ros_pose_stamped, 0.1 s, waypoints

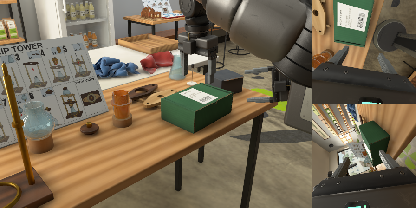R 411 -172 116, 84 52 -19, -22 0 -98, 88. L 461 43 194, 1 -9 -100, -100 -2 0, 88. Base. Camera -74 674 476, 68 -60 -42, -66 -75 -1
right_pose: {position: {x: 0.4105, y: -0.1722, z: 0.1157}, orientation: {x: -0.651, y: 0.412, z: -0.280, w: 0.573}}
right_gripper: {position: 0.0881}
left_pose: {position: {x: 0.4605, y: 0.0425, z: 0.1937}, orientation: {x: 0.712, y: -0.701, z: 0.033, w: 0.030}}
left_gripper: {position: 0.0883}
base: {forward: 0.0000, left: 0.0000, turn_left: 0.000}

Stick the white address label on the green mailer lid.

finished: true
